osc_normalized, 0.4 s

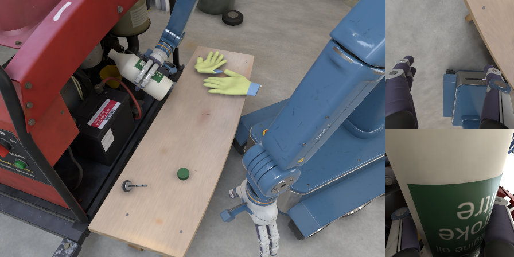R 616 -372 439, 79 53 -30, -8 58 81, 41, tips 0 -30 143, 12 28 144, -12 28 144. L 546 225 492, 0 0 -100, 0 -100 0, 126, tips 0 75 145, 12 -74 147, -12 -74 147. Camera 762 396 1134, -26 -57 -78, -91 42 -1

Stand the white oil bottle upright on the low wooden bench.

[-0.053, 0.043, 0.086, -0.275, -0.273, 0.000, 0.59, 0.000, 0.000, 0.000, 0.000, 0.000, 0.000, 0.000, 0.000, 0.000, 0.000, 0.000, 0.000, 0.000, 0.000, 0.000, -1.00, 0.000, 0.000, 0.000, 0.000, 0.000, 0.000, 0.000, 0.000, 0.000]
